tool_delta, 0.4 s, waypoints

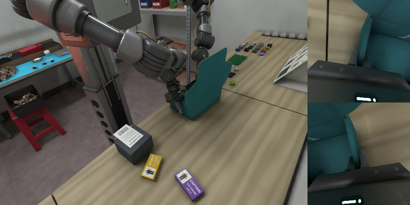R 77 567 622, 25 92 -29, -76 0 -65, 10. L 254 567 769, 25 92 -29, -76 0 -65, 10. Base. Camera 596, -8 62 78, 99 12 0

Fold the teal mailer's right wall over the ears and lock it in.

R503501500500503500498 L501501501500502500498 B500500500
